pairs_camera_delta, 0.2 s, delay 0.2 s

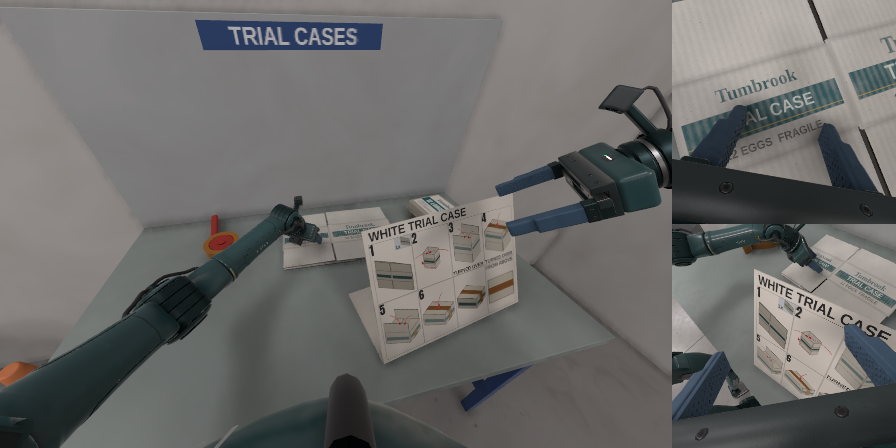R 272 -29 347, -71 32 62, 40 -55 74, 110. L -94 49 783, 20 31 93, 94 22 -27, 70. Base. Camera 548, 0 -79 -62

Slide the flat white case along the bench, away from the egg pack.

R: position x=+0 y=+0 z=+0 | L: position x=-2 y=+28 z=-24 rotation rx=-0.1 ry=-7.8 rz=-5.5 grip=+1
